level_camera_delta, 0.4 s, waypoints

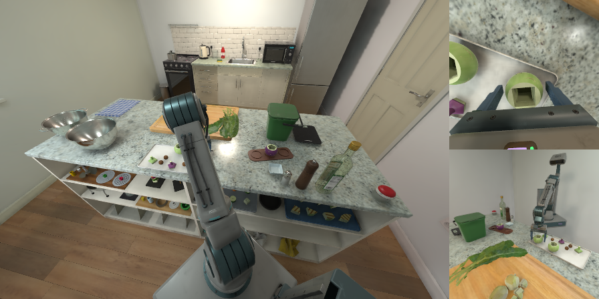R -138 606 656, 1 100 0, 96 0 28, 90. Base. Head -45 42. Camera 638, 0 67 74, 100 0 0

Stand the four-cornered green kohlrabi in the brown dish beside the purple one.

R500500500500500500492
